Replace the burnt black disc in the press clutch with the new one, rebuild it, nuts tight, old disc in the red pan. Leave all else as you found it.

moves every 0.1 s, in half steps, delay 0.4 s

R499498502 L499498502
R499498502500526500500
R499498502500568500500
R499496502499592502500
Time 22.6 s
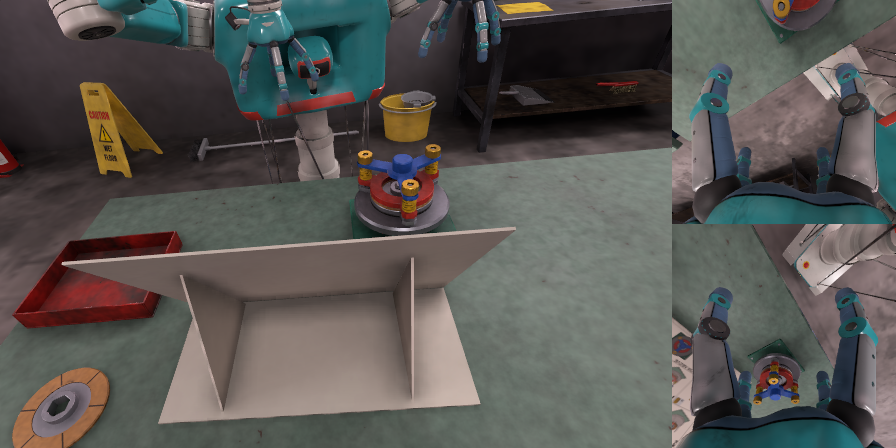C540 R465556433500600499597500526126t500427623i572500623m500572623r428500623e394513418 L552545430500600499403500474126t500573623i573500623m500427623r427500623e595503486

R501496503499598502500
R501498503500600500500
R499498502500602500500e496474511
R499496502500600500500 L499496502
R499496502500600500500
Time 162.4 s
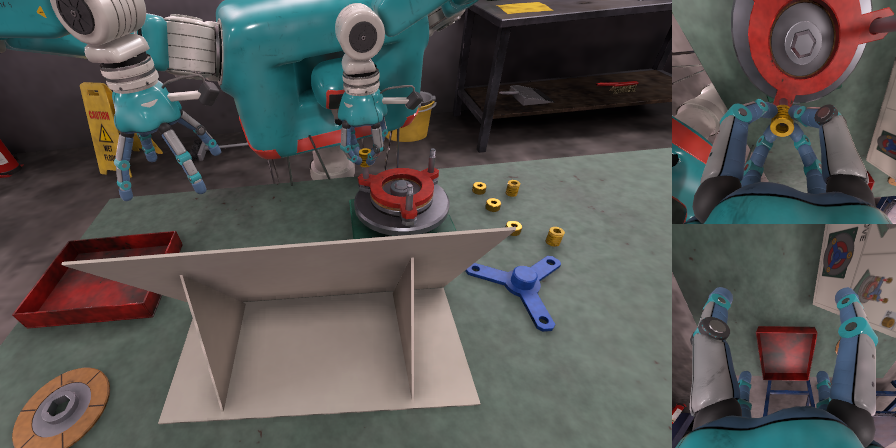C540 R432562365500600500433500426126t500427623i572500623m500572623r428500623e365510392 L505580401500600500557500418019t500516623i519500622m500484623r486500623e569499416

L624510491
L623514492
L622518491
L618528489e572524555
L610546491
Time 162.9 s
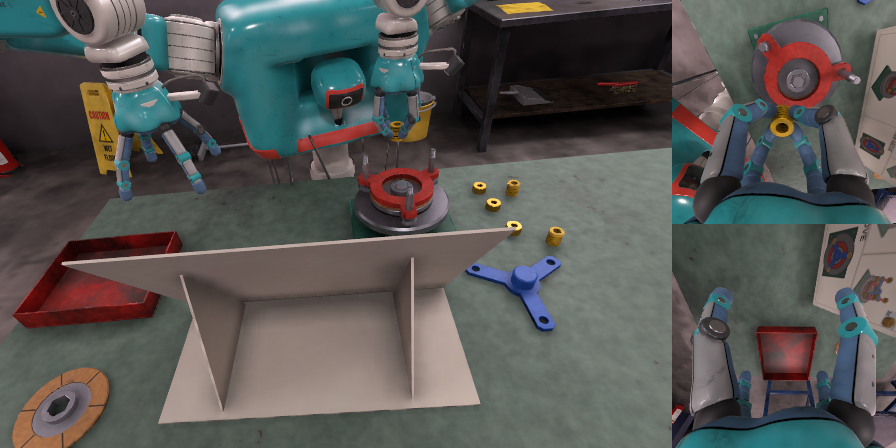C540 R432562365500600500433500426126t500427623i572500623m500572623r428500623e365510392 L523569399500600500557500418019t500516623i519500622m500484623r486500623e586495426

L603560492
L600572492m500510496
L596576492
L593580493t500493496r509500495
L585582495t500492495i488500495m500512494r511500494
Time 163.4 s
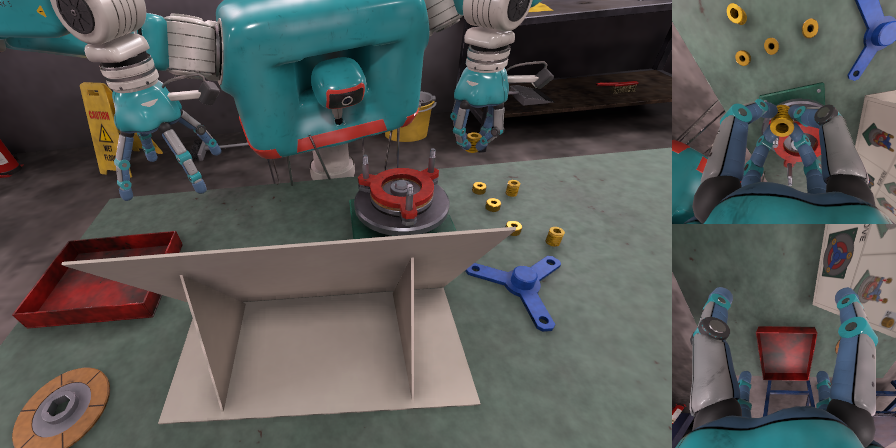C540 R432562365500600500433500426126t500427623i572500623m500572623r428500623e365509392 L555578396500600500557500418019t500516623i519500622m500484623r486500623e608503440

L560580497t500491495i487500494m500514493r512500493
L533574499i486500494m500515493e505534491
L512556500t500492497i488500495m500512495r510500495
L503534499t500491496i486500494m500513493r511500494
L500514500t500492497i488500495m501512495r509500496
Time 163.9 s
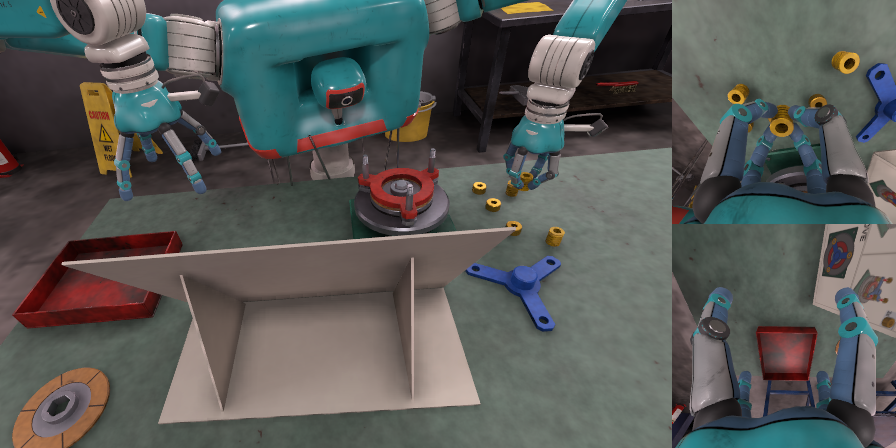C540 R432562365500600500433500426126t500427623i572500623m500572623r428500623e365510392 L582600394500600500557500418019t500516622i519500623m500484623r486500622e619517447

L499502502t500494497i490500496m501510496r507500497
Lt500493497r508500496
Lt500492496i488500495m501512494r510500495
Lt500493497i490500496m501510496r508500496
Lt500498499i497500499m500503499r503500499
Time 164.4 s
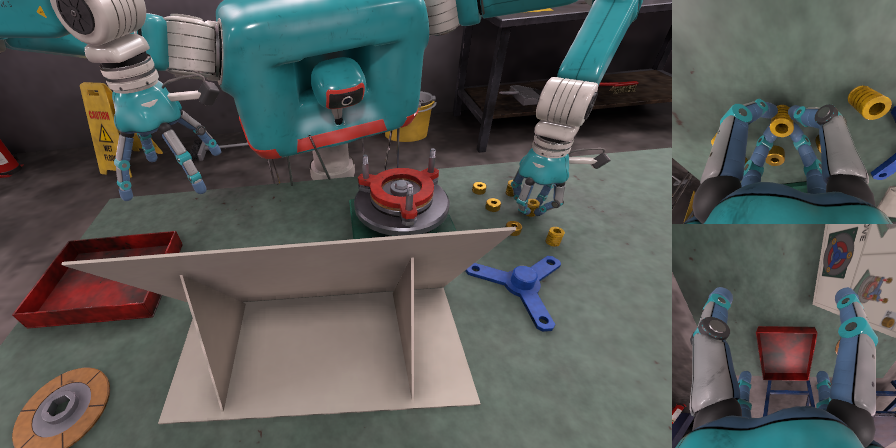C540 R432562365500600500433500426126t500427623i572500623m500572623r428500623e365509392 L586613393500600500557500418018t500516622i519500623m500484623r487500622e620523445

L499498502t500501500i501500500m500499500r499500500
Lt500502500i502500500m500498500r498500500
L499496502t500503500i503500500m500497500r497500500
L499492502t500504500i504500500m500496500r496500500
L499482502t500512500i512500500m500487500r486500500
L499460502t500519500i519500500m500480500r478500501
L495436501500504500500t500525500i525500500m500474500r472500501
L481412500500512500500t500527500i528500500m500472500r471500500
L463398499500522500500t500527500i529500500m500471500r470500500
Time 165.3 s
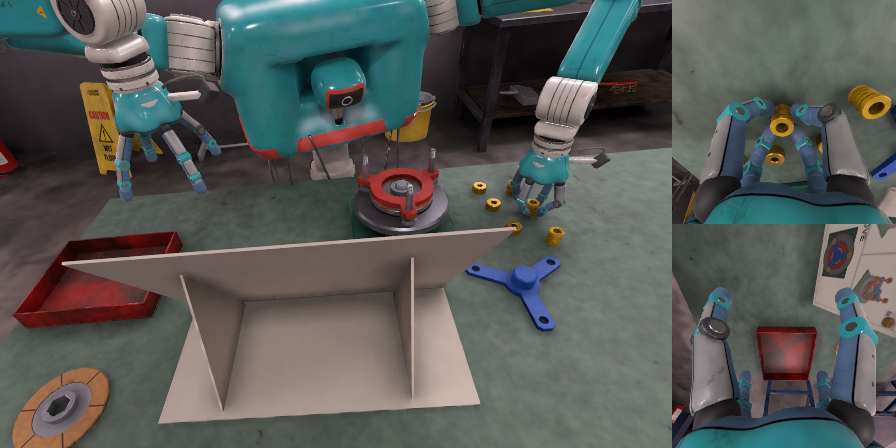C540 R432562365500600500433500426126t500427623i572500623m500572623r428500623e365510392 L586613393500600500557500418025t500519623i522500623m500481623r483500622e620523445

L447396499500528500500t500527500i526500500m500471499r471500499
L434402498500532500500e475452487
L419416498502536501500r489500499e465456472
L405434499502540501500e459466459
L392462498500540500500t500501500i501500500e451478445
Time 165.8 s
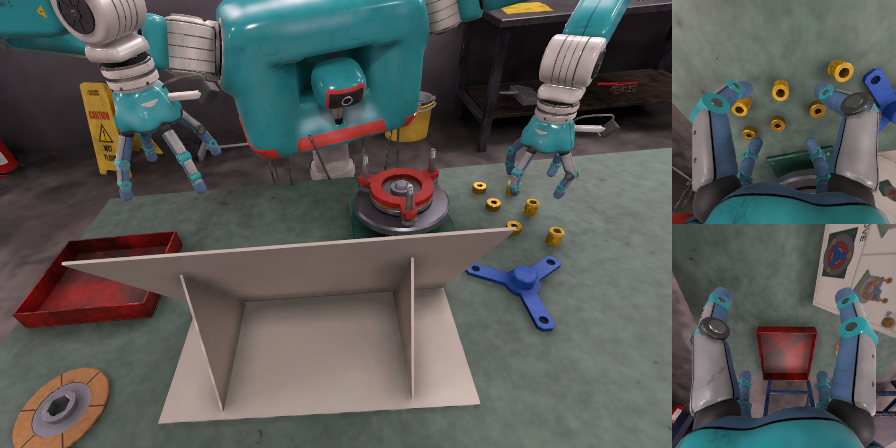C540 R432562365500600500433500426126t500427623i572500623m500572623r428500623e365509392 L582594393500600500549499413093t500554624i555500624m500447624r448500624e619514448

L385482497500540500500e443486436
L383492497500540500500e435490433
L383496497500536500500
L384498498500532500500
L392500498499528502500
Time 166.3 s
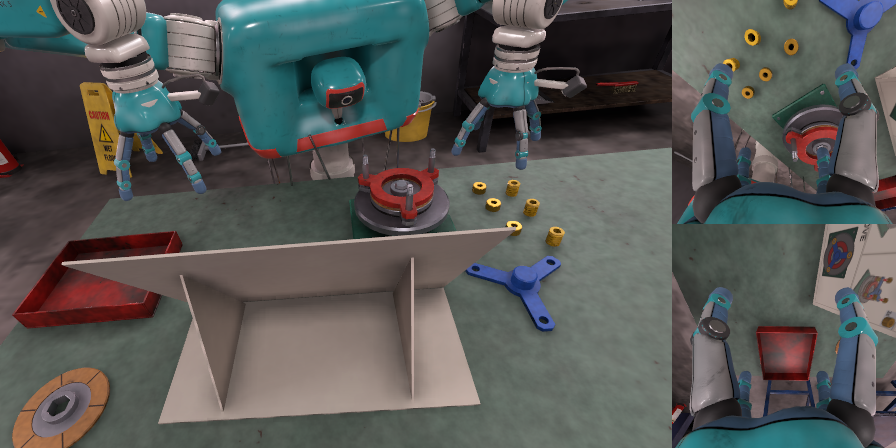C540 R432562365500600500433500426126t500427623i572500623m500572623r428500623e365509392 L559575392500600500516500401126t500573623i573500623m500427623r427500623e609504440

L415510498501520503500
L442516500500512500500
L471512501500506500500
L490502501
L500498500499500502500
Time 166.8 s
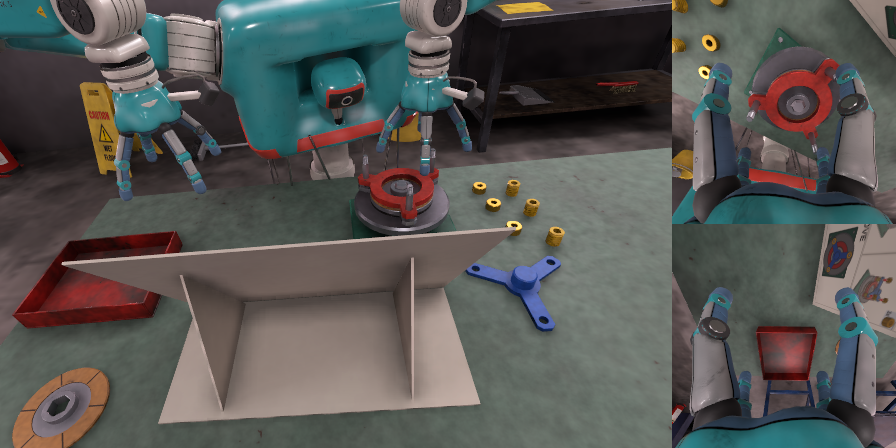C540 R432562365500600500433500426126t500427623i572500623m500572623r428500623e365509392 L527574391500600500484500401126t500573623i573500623m500427623r427500623e589503423

hold
L499502502
L499522502
L501546503
L502560504
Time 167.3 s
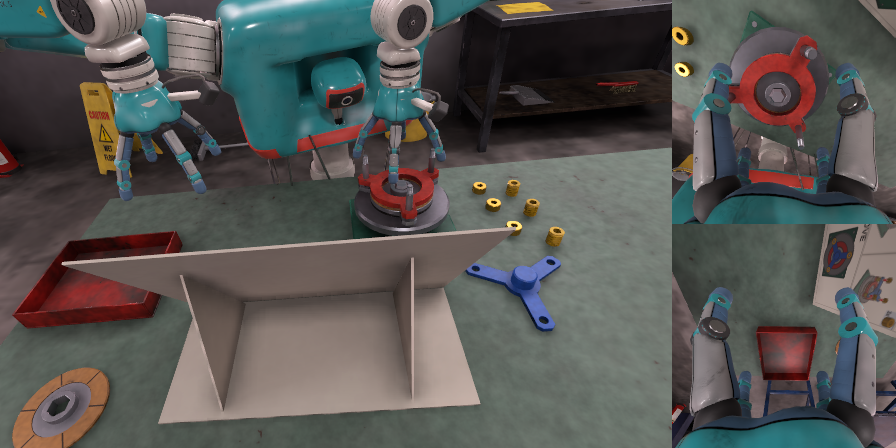C540 R432562365500600500433500426126t500427623i572500623m500572623r428500623e365509392 L519577391500600500478500403126t500573623i573500623m500427623r427500623e583505418

L501562503
L501552503
L501536503
L501516503
L501504503
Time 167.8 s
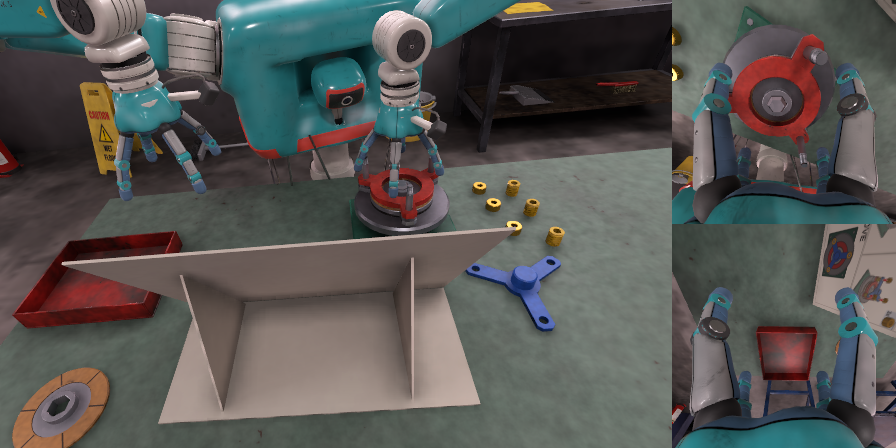C540 R432562365500600500433500426126t500427623i572500623m500572623r428500623e365509392 L519586391500600500478500402126t500573623i573500623m500427623r427500623e582509416

hold
hold
Lt500496500i495500500m500505500r504500500
Lt500495500m500506500r505500500
Lm500505500
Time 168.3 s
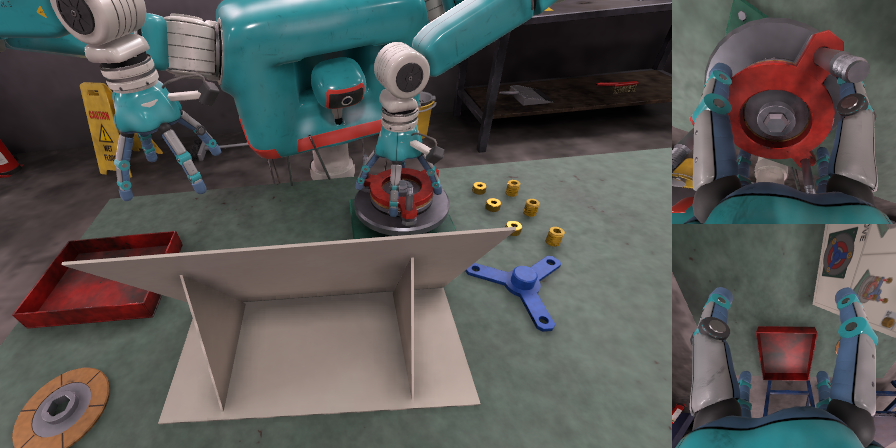C540 R432562365500600500433500426126t500427623i572500623m500572623r428500623e365509392 L520595391500600500478500403126t500573623i573500623m500427623r427500623e582514414

Lt500496500i502500500m500499500r504500500
Lt500497500m500499500r504500500
Lt500497500i502500500r504500500
Lt500497499r504500499
Lr504500500
Lt500498500r504500500
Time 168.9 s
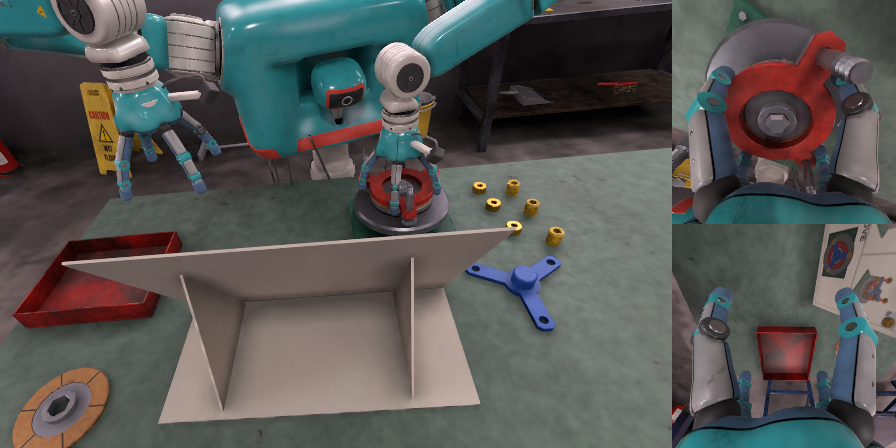C540 R432562365500600500433500426126t500427623i572500623m500572623r428500623e365509392 L520595391500600500478500403123t500567623i570500623m500431623r433500623e582514414

Lt500498500r505500500
Lr505500500
Lt500498500r505500500
Lr501500500
Lt500499500
Lt500499500
Lt500501501i495500502m500506502r505500501
Lt500495501i486500504m500515503r514500500
Lt500488502i476500505m500525504r524500499
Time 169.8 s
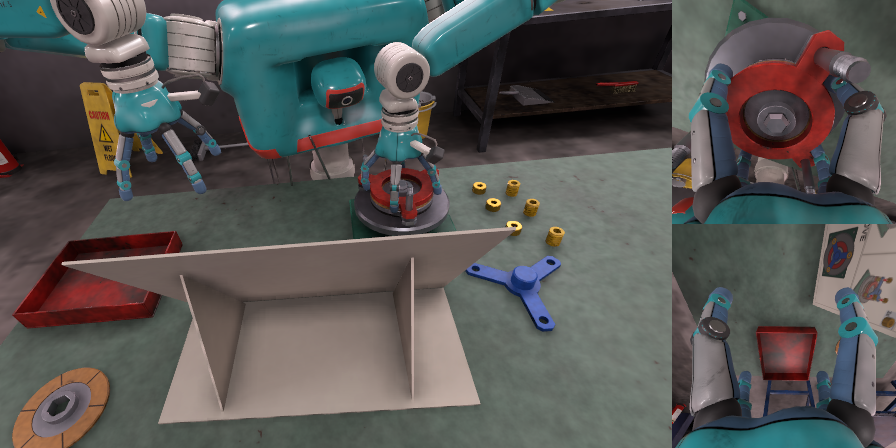C540 R432562365500600500433500426126t500427623i572500623m500572623r428500623e365509392 L520595391500600500478500403117t500561623i572500623m500430623r443500623e582514414

Lt500484501i471500505m500529503r528500498
Lr528500498
Lm500528503
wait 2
L498472499e499480506
L498446499
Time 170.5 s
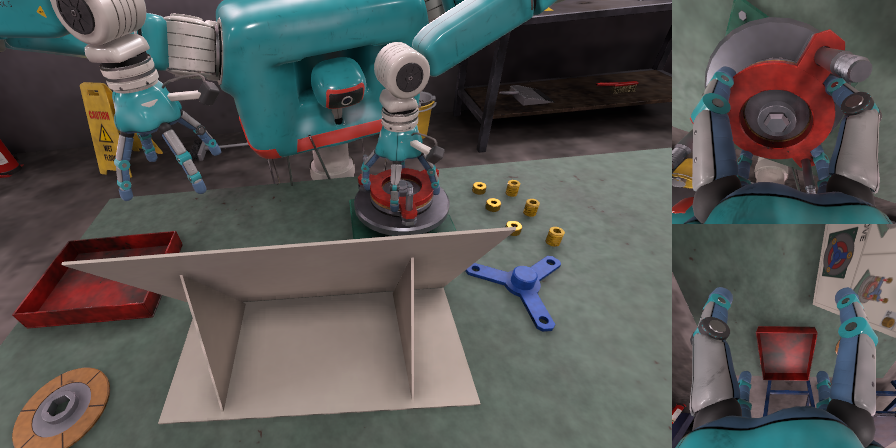C540 R432562365500600500433500426126t500427623i572500623m500572623r428500623e365509392 L520595392500600500478500403111t500558624i569500624m500434624r445500623e582514414

L498428499
L498418499
L501416498
L510420495
L538440479
L569464459
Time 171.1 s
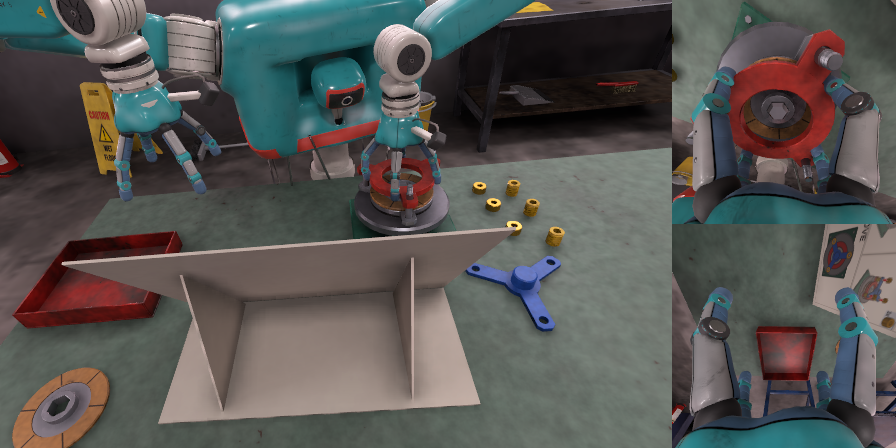C540 R432562365500600500433500426126t500427623i572500623m500572623r428500623e365509392 L520587391500600500478500403111t500558624i569500624m500434624r444500623e582509416

L586486449
L592498448
L588502446
L584502441
L578502435e512520500
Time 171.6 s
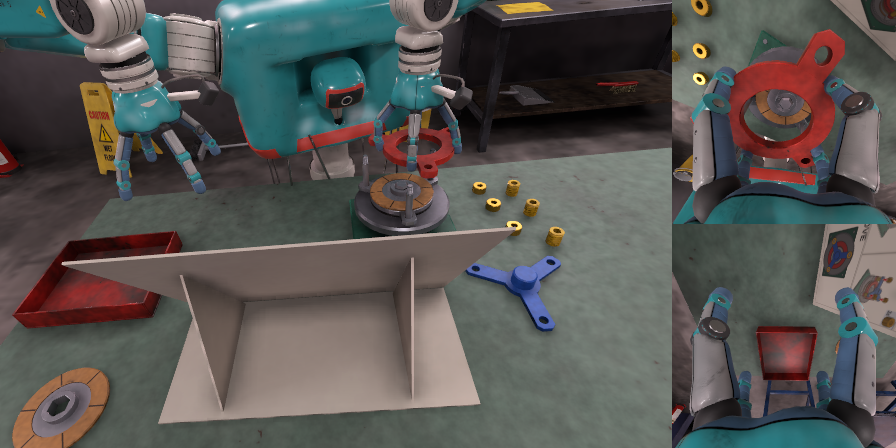C540 R432562365500600500433500426126t500427623i572500623m500572623r428500623e365509392 L528571386500600500478500403111t500558624i569500624m500434624r445500623e589504422

L571504428e499522490
L556518426e486530477
L542536430e476540467
L528562442e476550467
L514582457e478558471
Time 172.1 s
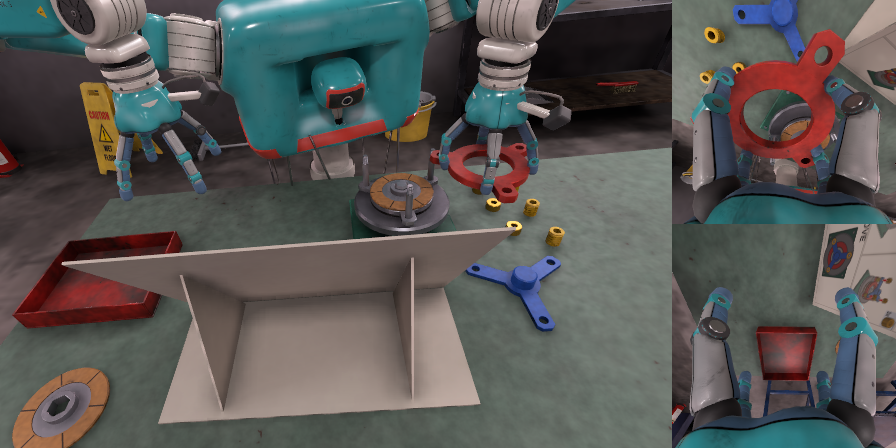C540 R432562365500600500433500426126t500427623i572500623m500572623r428500623e365510392 L552574370500600500478500402111t500558624i569500624m500434624r445500623e597510425

L506592466e476558474
L506592471
L503584479
L501574491
L498552496497500501500
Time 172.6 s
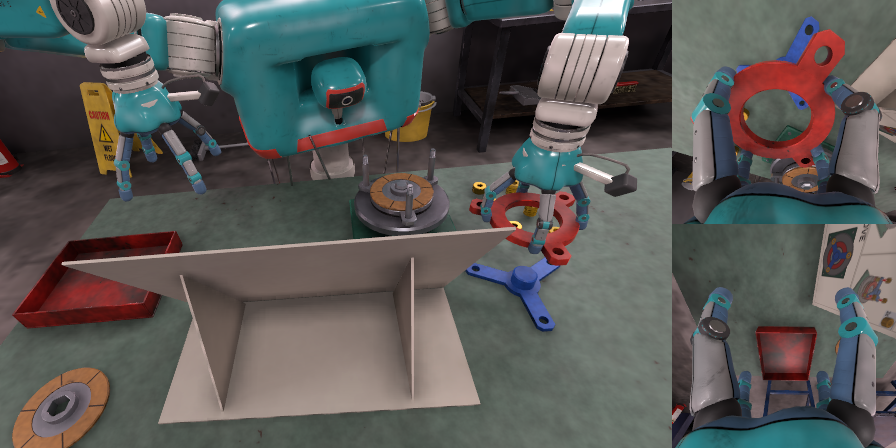C540 R432562365500600500433500426126t500427623i572500623m500572623r428500623e365509392 L563589352500600500478500403111t500558624i569500624m500434624r445500623e592523417

L497528501
L498508503
L498498503
Li473499504m499528503r528499498
Li473499504m499528503r528499498
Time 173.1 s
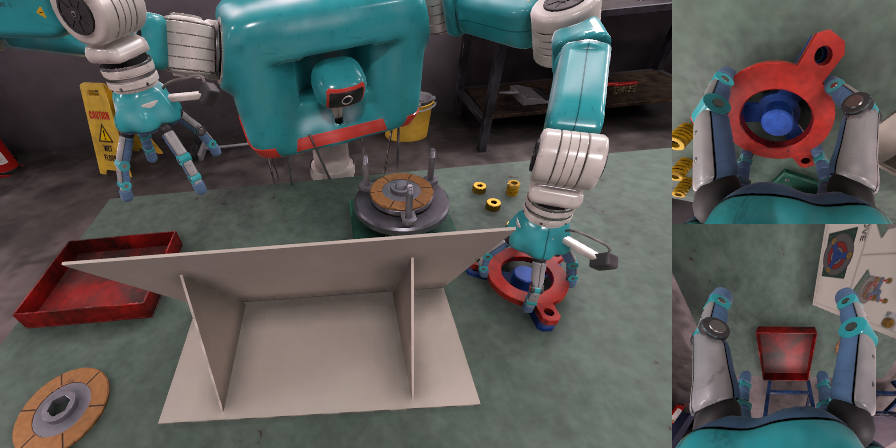C540 R432562365500600500433500426126t500427623i572500623m500572623r428500623e365509392 L565612347500600500478500402111t500558624i569500624m500434624r445500623e586538412

L498502503t500490500i480499504m499521503r521499499
Lt500497500i493500502m500507501r507500500
L499500502t500501500i501500500m500499500r499500500
L499498502t500502500m500498500r498500500
Lt500503501m500497501r497500501
L501492503t500504501m500498501r496500500
L501486503t500508500i499500501m500497500r487500500
L499474502t500508499i500500501
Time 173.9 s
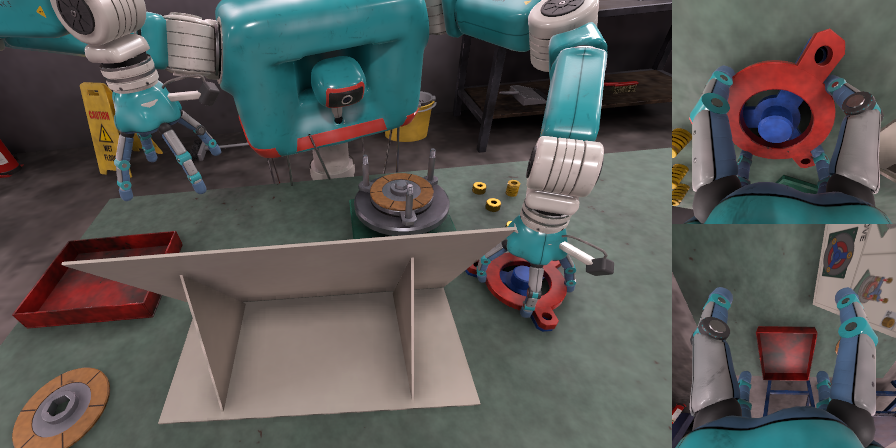C540 R432562365500600500433500426126t500427623i572500623m500572623r428500623e365509392 L565613347500600500478500402114t500559624i571500624m500432623r443500623e586539412

L499468502i501500500m500501500
L499476502t500503499i501500499m500501500
hold
hold
Li500500499
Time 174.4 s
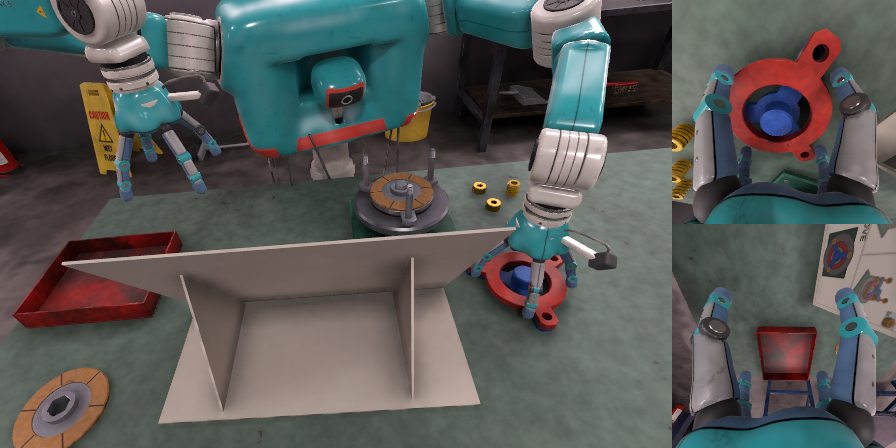C540 R432562365500600500433500426126t500427623i572500623m500572623r428500623e365509392 L565610347500600499478499402126t500569624i572500624m500428624r430500623e587537412

Li499500500
Li503500498r496500498
Lt500501500i511500495m500499500r488500494
Lt500502500i517500492m500498500r484500492
Li521500487r482500490
Li513500491r487500492
Lr492500494
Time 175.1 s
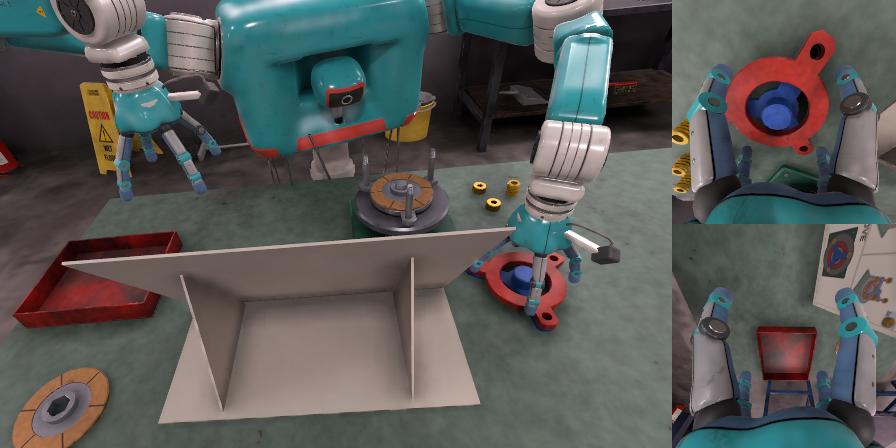C540 R432562365500600500433500426126t500427623i572500623m500572623r428500623e365509392 L564608347500600500478499402126t500571623i573500622m500429624r427500622e587535413

Li502500498r494500495
hold
L499492502t500496500i506500495m500504500
L498468503500498500500t500488500m500512500
L497440510500496500500m500511499
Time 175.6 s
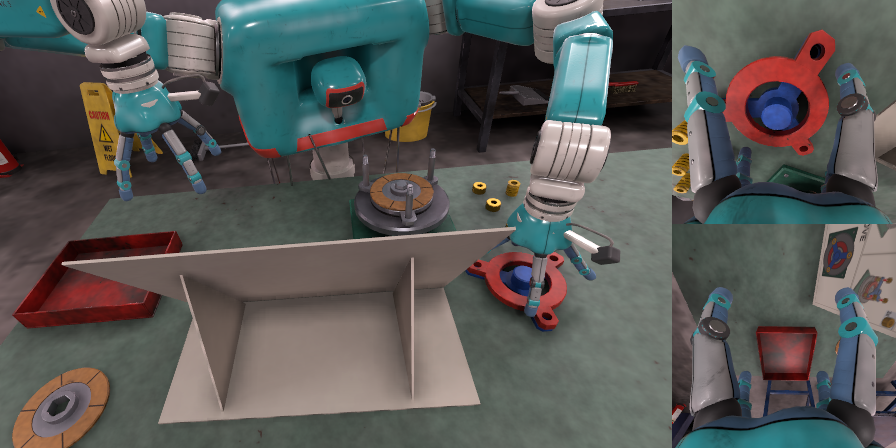C540 R432562365500600500433500426126t500427623i572500623m500572623r428500623e365509392 L564608347500600500478499402126t500573623i591500613m500427624r407500611e587535413

L491414518500494500500t500490499m500509499
L485398528500492500500t500493499m500509499
L481390535500492500500t500494500m500511500
L477396542501490498500t500495500m500512500
L461426558501488498500t500494500m500512500
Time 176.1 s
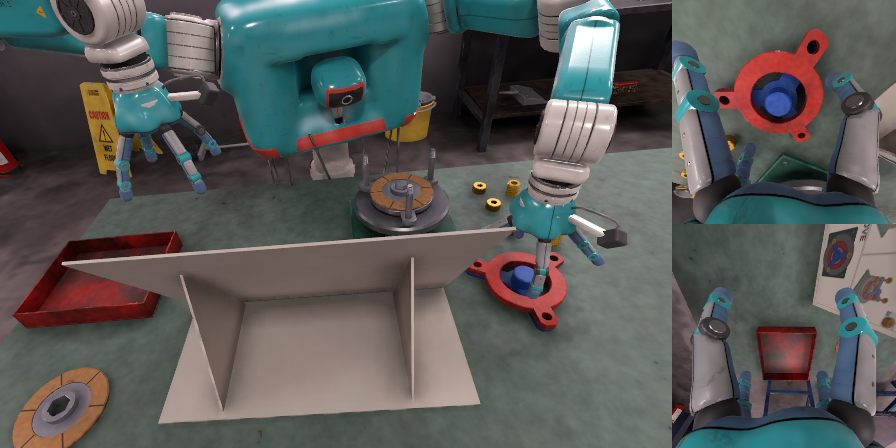C540 R432562365500600500433500426126t500427623i572500623m500572623r428500623e365509392 L564600348500600500480500402109t500561624i596500609m500439624r404500609e588532413

L443458576502488501500t500493500m500512497e514454527
L432480583502488501500t500492500m500512493e506458522
L423492582500488500500t500492500m500512489e497468512
L415496580500488500500t500493498m500504495e486474503
L413496576502490501500t500492495m500504495
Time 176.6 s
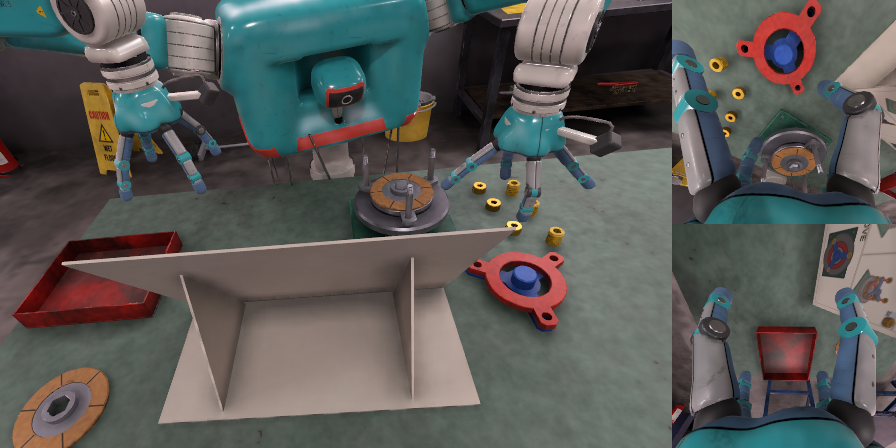C540 R432562365500600500433500426126t500427623i572500623m500572623r428500623e365509392 L556576360500600499489499401084t500552623i596500608m500454623r404500609e594515420

L414496574502490501500t500490492
L419498568500492500500t500490491m500501499
L436508553500494500500t500493498i499500501m500506498r501500501
L458516535t500502502i499500500m500501499r499500500
L480512518502498501500t500501499
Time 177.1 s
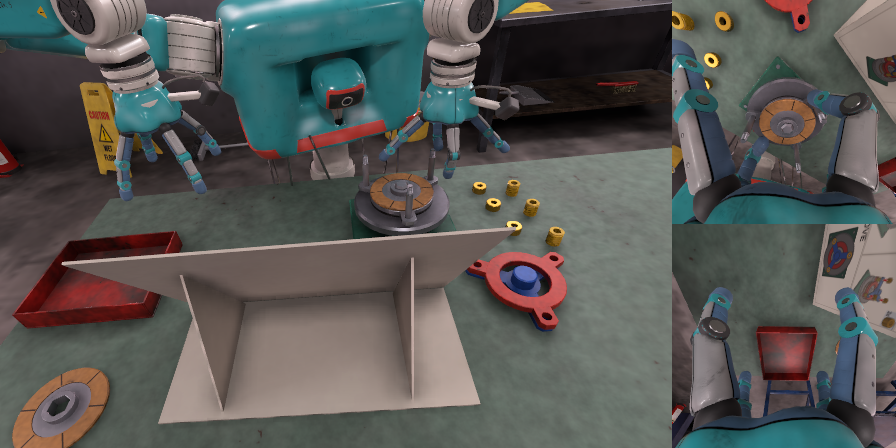C540 R432562365500600500433500426126t500427623i572500623m500572623r428500623e365510392 L534574382500600499500499400059t500539620i596500608m500467614r404500609e592505423

Lt500498496m500500499
L499498502t500498496i503500497m500499500
Li503500497
L499502502
L499528502
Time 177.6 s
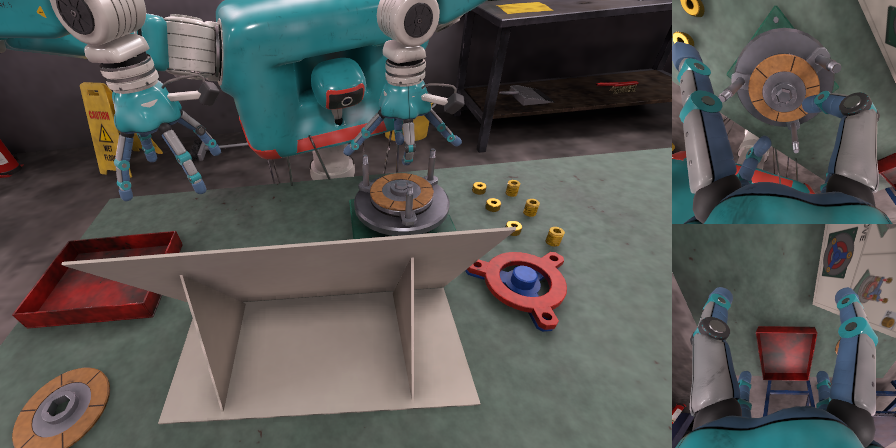C540 R432562365500600500433500426126t500427623i572500623m500572623r428500623e365510392 L521577392500600500504500400050t500533615i593500611m500470612r404500609e584503420

L499556502
L498572499
L498572499i505500495
L499560502
L499542502
L499520502i503500497
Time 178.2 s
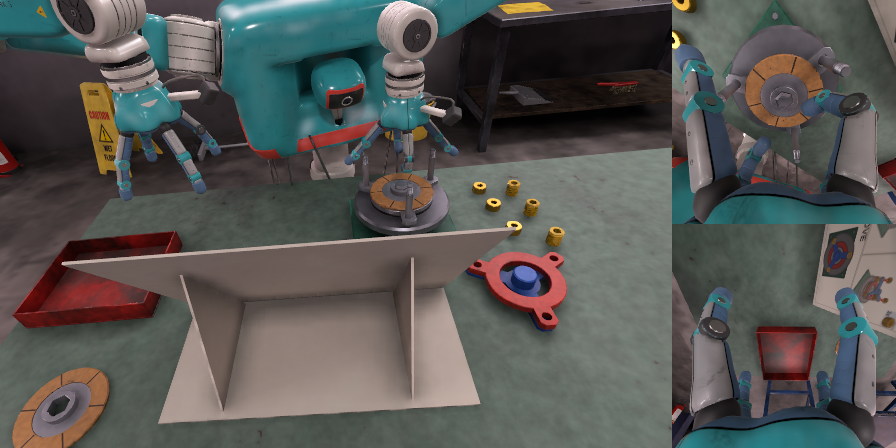C540 R432562365500600500433500426126t500427623i572500623m500572623r428500623e365510392 L521584393500600500504500400049t500532612i592500612m500469611r405500610e584506418

Li503500497
hold
hold
Lt500495500m500505500
hold
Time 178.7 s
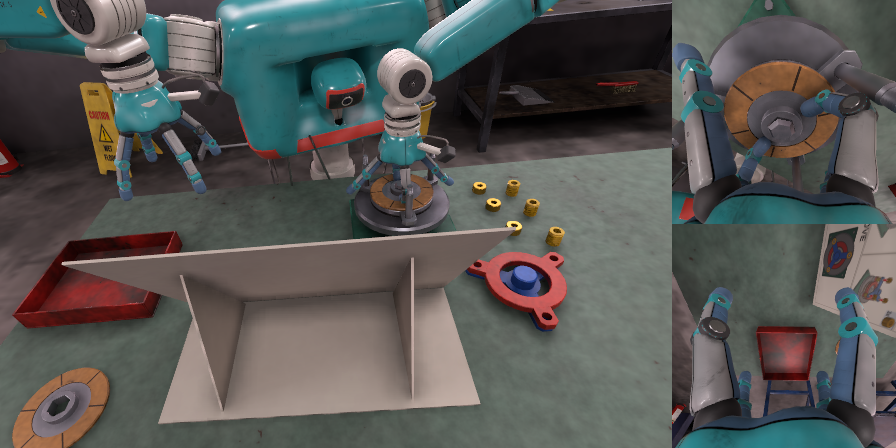C540 R432562365500600500433500426126t500427623i572500623m500572623r428500623e365510392 L521598392500600500504500400049t500531611i593500611m500469611r405500610e582514414

Lm500505500
Lt500498500m500505500
Lt500494500m500500501
Lt500499500m500501500r499500499
Lt500497499i503500498m500505498
Lt500495497i500500499m500510495r502500502
Lt500493496i497500502m500512494r505500504
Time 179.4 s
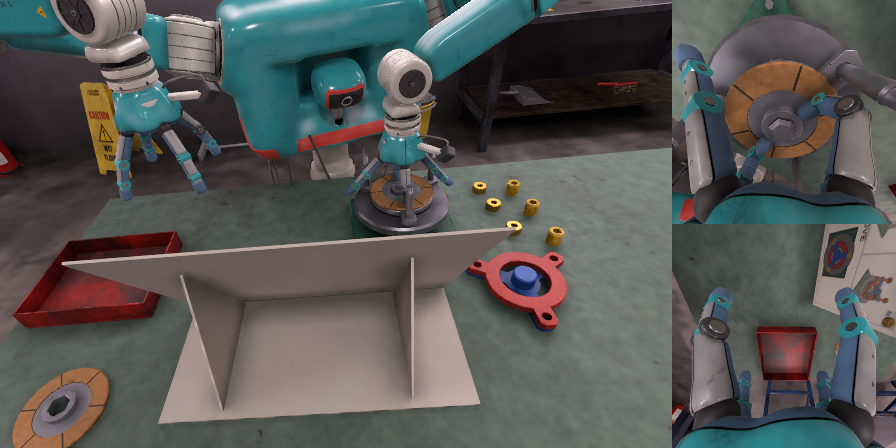C540 R432562365500600500433500426126t500427623i572500623m500572623r428500623e365510392 L521598392500600500504500400039t500526611i593500612m500474611r405500610e582514414

Lt500493497i495500504m500511495r507500505
Li495500504r506500505
Li494500504r506500504
Li494500504r506500504
Li494500504
Li494500503r505500503
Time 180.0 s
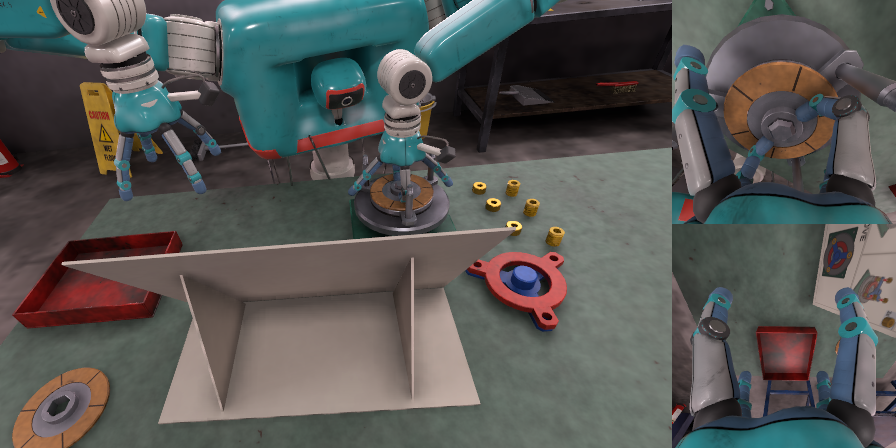C540 R432562365500600500433500426126t500427623i572500623m500572623r428500623e365510392 L521598392500600500504500400037t500525610i591500613m500475610r410500613e582514414

L501488503i494500503r504500502
L501468503
L500452500i495500502r503500501e502468513
L500446500i496500502m500508496r503500501
L497444501t500494497m500507497r504500502
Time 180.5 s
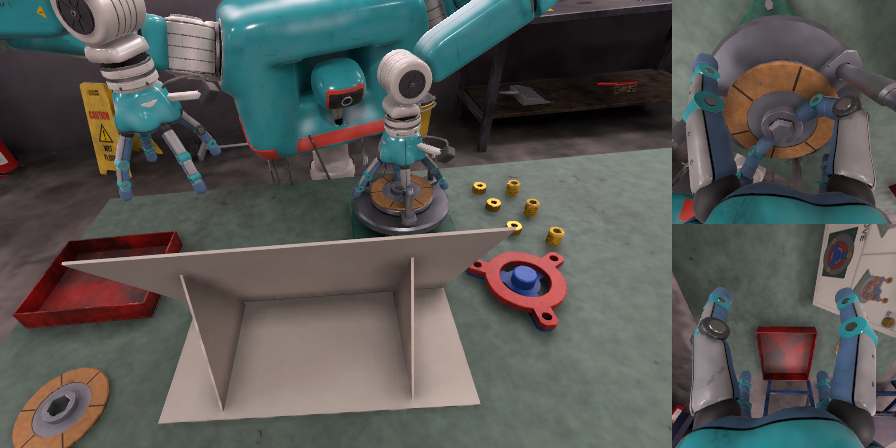C540 R432562365500600500433500426126t500427623i572500623m500572623r428500623e365510392 L521598392500600500504500400037t500525611i583500619m500475610r417500619e582514414

L497444501m500509496
L500444500t500493496m500510495
L502442501500502500500
L522446506500504500500t500492496m500511495
L560454513500508500500
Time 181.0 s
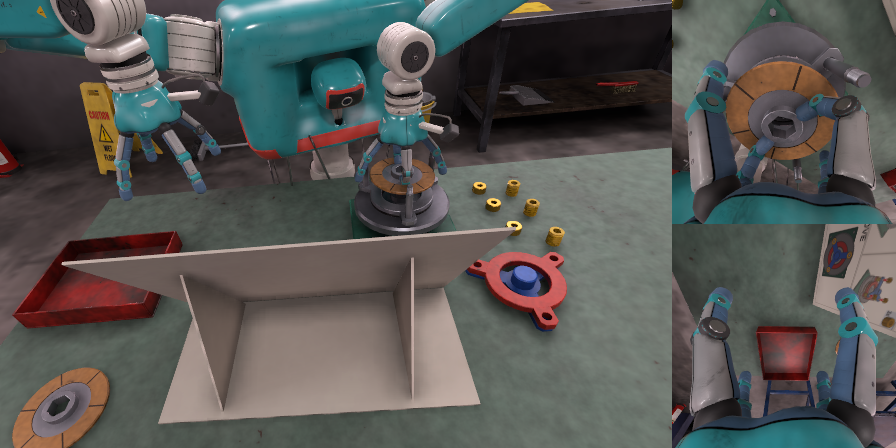C540 R432562365500600500433500426126t500427623i572500623m500572623r428500623e365510392 L521587392500600500504500400037t500525611i576500622m500475611r422500621e583507417

L590472517500510500500
L604492520500512500500
L606504521500514500500
L608508523500516500500e575514570
L606512521500518500500e566516572
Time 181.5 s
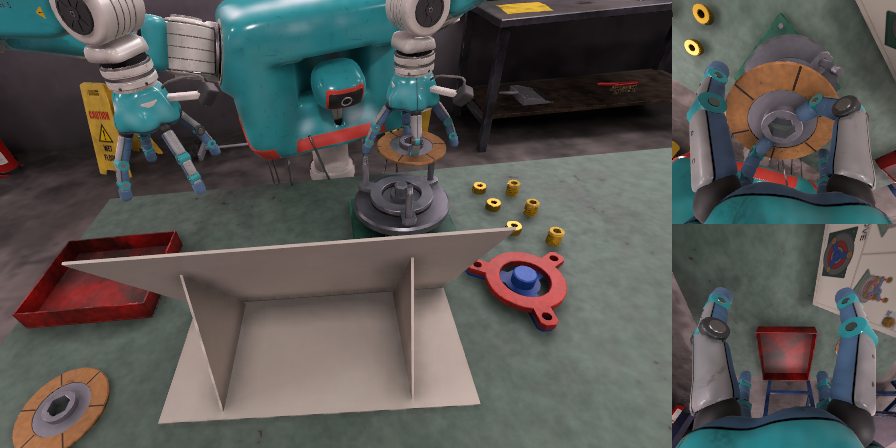C540 R432562365500600500433500426126t500427623i572500623m500572623r428500623e365510392 L527573393500600500501500400037t500525611i575500622m500475611r424500622e590501424

L604520520500518500500e560524571
L602532521501518498500e552530566
L598542519501518498500e545532562
L594550519500518500500e536534557
L592552518500518500500e532532556
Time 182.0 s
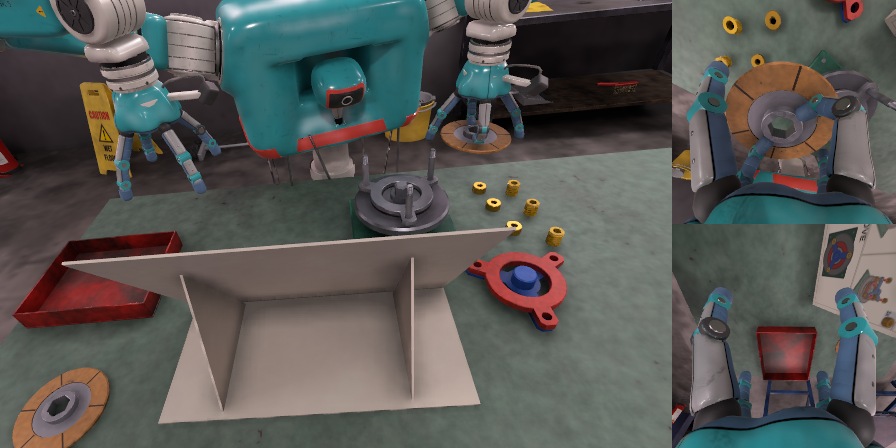C540 R432562365500600500433500426126t500427623i572500623m500572623r428500623e365509392 L556575399499600499487499401037t500525611i575500622m500475611r424500622e611505442

L592554518500518500500e526532550
L592554518500516500500e521524547
L589556518500516500500
L585562518498514499500
L566570514498510499500
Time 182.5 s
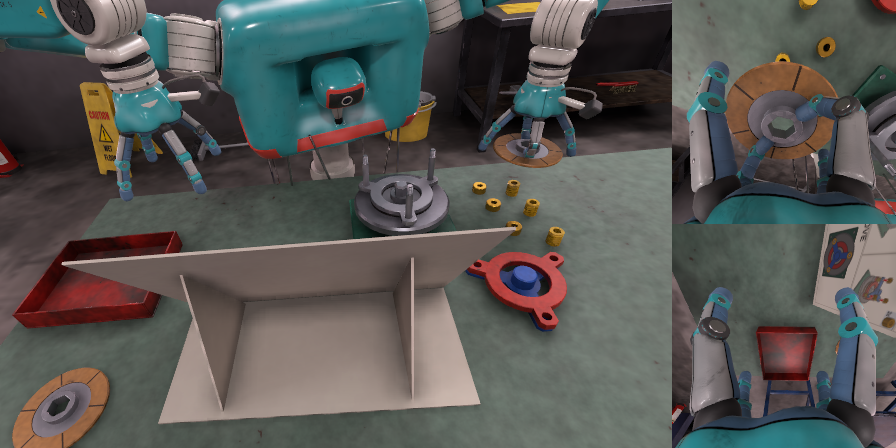C540 R432562365500600500433500426126t500427623i572500623m500572623r428500623e365510392 L583588404500600500470500405037t500525611i575500622m500475611r424500622e623514460

L539574509500508500500
L517564503
L504544500
L499522502
hold
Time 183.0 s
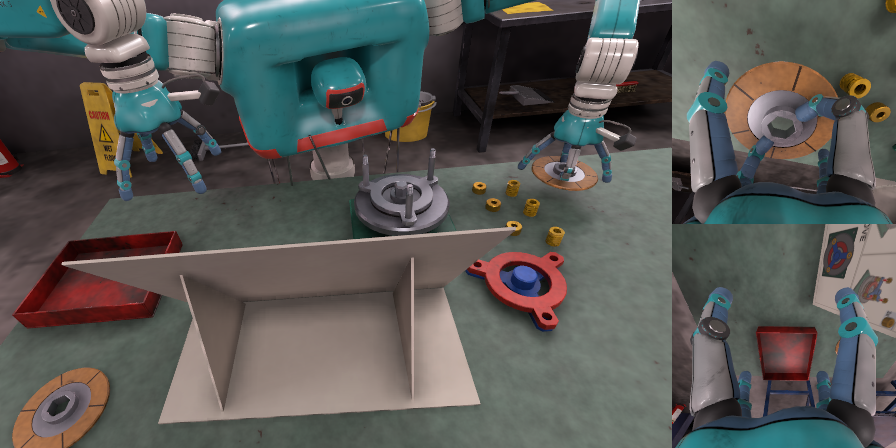C540 R432562365500600500433500426126t500427623i572500623m500572623r428500623e365509392 L607605408499600500457500410037t500525611i575500622m500475611r424500622e628522469

L499504502
hold
hold
L499506502t500496498i499500500m500506498
Lt500501500i501500500m500501500
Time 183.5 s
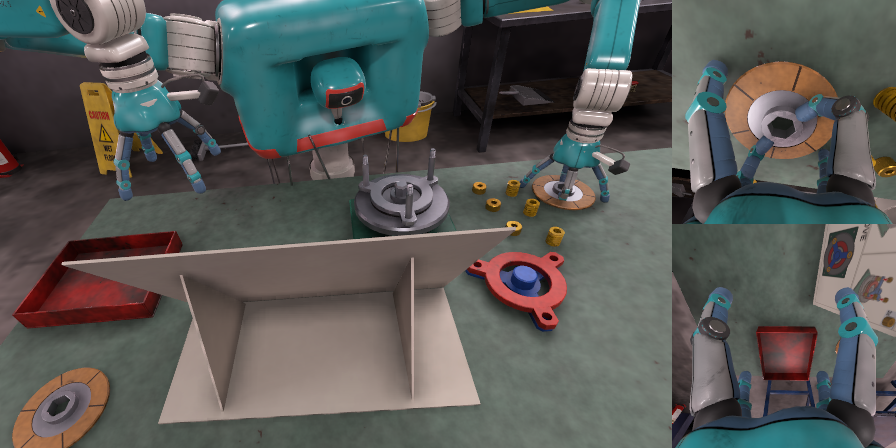C540 R432562365500600500433500426126t500427623i572500623m500572623r428500623e365509392 L609616408500600500456500410037t500525611i577500621m500475611r424500622e629526467

Lt500502500i500500501m500499500
Lt500503500i500500501m500497500
L499500502t500503499i499500500m500496499
L499492502t500504500i502500499m500495500r496500498
L499472502i511500493m500497500r486500491
L499456502i512500493r487500492
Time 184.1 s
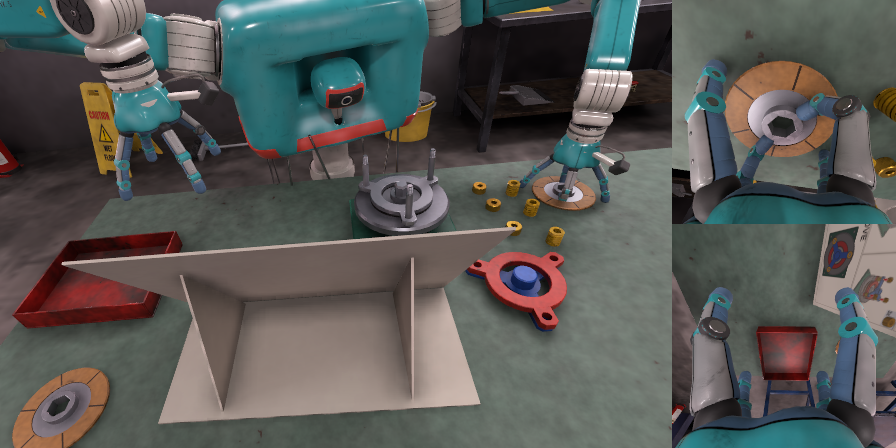C540 R432562365500600500433500426126t500427623i572500623m500572623r428500623e365509392 L609616408500600500456500410039t500526612i577500621m500474612r424500622e629526467

L498466503i512500492r488500492
L499486502i511500492r492500495
Lr494500496
Li506500496r495500496
hold
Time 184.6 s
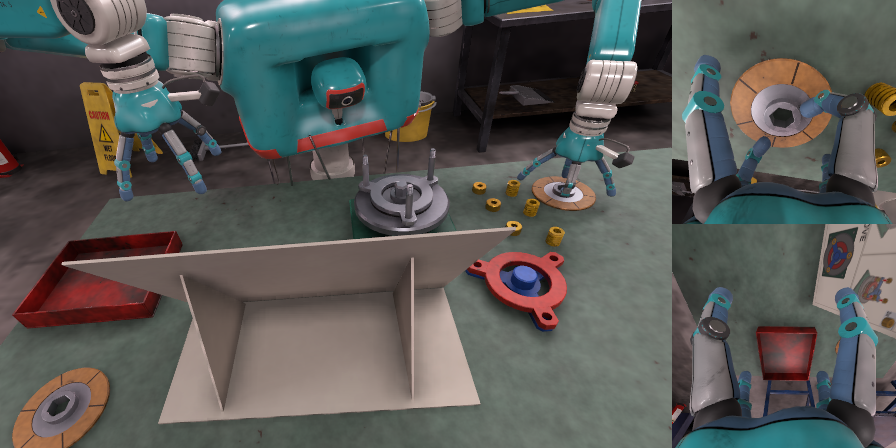C540 R432562365500600500433500426126t500427623i572500623m500572623r428500623e365509392 L609611408500600500456500410048t500531612i584500617m500469611r415500616e629524469

Lt500505505i498500502m500495505r502500502
Lt500516511i490500508m500482512r509500507
Lt500531512i483500511m500472512r517500511
Lt500531507i480500511m500468507r519500511
Lt500525501m500474501r514500507
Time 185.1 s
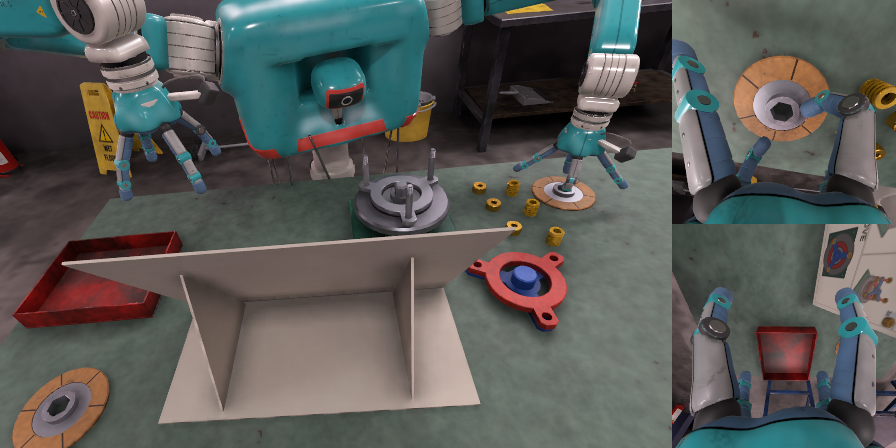C540 R432562365500600500433500426126t500427623i572500623m500572623r428500623e365509392 L609610408500600500456500410049t500531612i595500609m500469612r405500610e629524469

Lt500514498
hold
Li499500501
L497492501
L489470498
